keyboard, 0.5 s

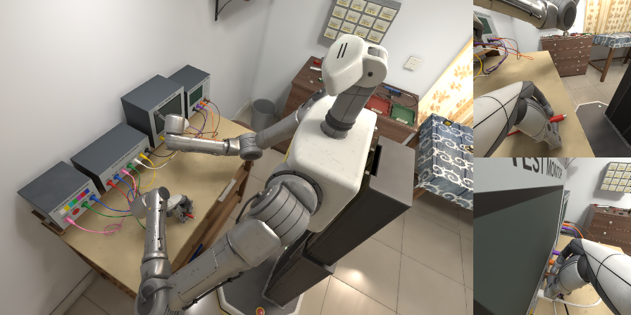R -203 865 871, -42 88 20, 51 5 86, 0, tips 18 43 123, 19 64 123, 7 48 68, -11 46 61. L -81 987 490, 46 87 -19, -35 -2 -94, 6, tips 17 -35 123, 18 -67 124, 7 -47 80, -11 -43 71. Base. Camera 1744, 10 76 64, 99 -13 0

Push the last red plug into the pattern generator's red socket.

R> d2 thumb -4 -30 18 index -6 30 20 L> d2 f1 x5 thumb 1 -6 -2 index 1 6 -2
